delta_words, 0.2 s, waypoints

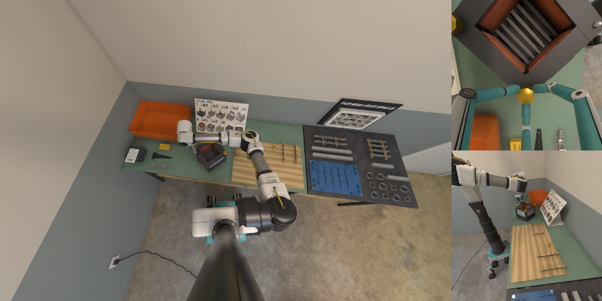R -232 1019 441, 0 100 0, -62 0 -78, 24, tips 0 -19 199, 16 8 199, -17 8 199. Base. Camera 1974, 0 92 39, 100 0 0

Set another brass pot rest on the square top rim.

R left 2 cw 65 close 14t500513496i485493495m515492494 B500500500
